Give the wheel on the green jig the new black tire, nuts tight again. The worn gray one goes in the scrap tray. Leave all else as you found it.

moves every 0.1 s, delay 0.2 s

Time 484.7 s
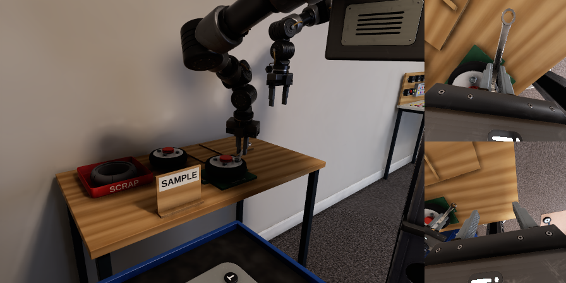C518 R570549535500600500580500559070e617453563 L529586486502598518591505459013e494494428

hold
hold
hold
L504500497500508500500
L508500495500516500500
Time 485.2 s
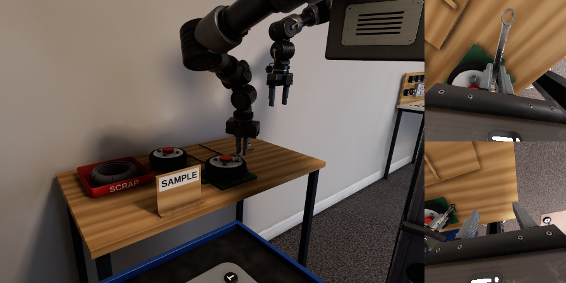C518 R570550535500600500580500559070e617453563 L528586486503598518591505459013e493494427

L510500494500521500500
L510500493500522500500
L509500492500522500500
L509499491500522500500e498492503
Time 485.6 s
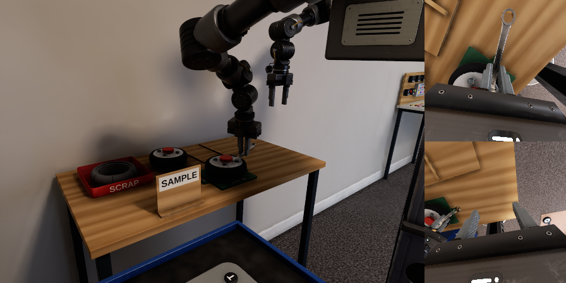C518 R570549535500600500580500559070e617453563 L530586485505598518585505448013e493493427

L508499491500522500500e498492503
L507500490499522500500e498492503
L507500489499522500500e499493503
L506500489500522500500
